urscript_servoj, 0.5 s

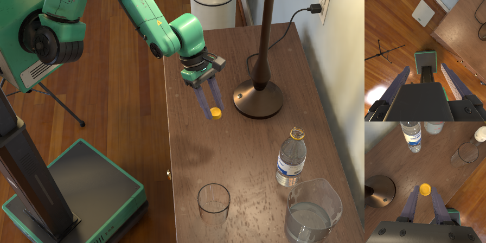R joints 147 -6 114 134 46 22 1, 256 -522 157, -5 -41 -91, -99 13 0, 30. L joints 150 5 -105 68 148 -105 63, 391 -17 422, 0 0 -100, 0 -100 0, 80. Torso joints 720. Camera -325 -984 1098, 43 43 -80, 65 -76 -6
servoj([2.5698, -0.1021, 1.9965, 2.3377, 0.8099, 0.3838, 0.0098]) # right
rq_move(159) # right
servoj([2.6110, 0.0825, -1.8348, 1.1932, 2.5894, -1.8326, 1.1068]) # left
rq_move(0) # left
set_torso([0.720])

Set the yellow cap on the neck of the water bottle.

servoj([2.7840, 0.0438, 1.8618, 2.1891, 0.6771, 0.4401, -0.4257]) # right
rq_move(255) # right
servoj([2.6114, 0.0852, -1.8359, 1.2002, 2.5890, -1.8285, 1.1081]) # left
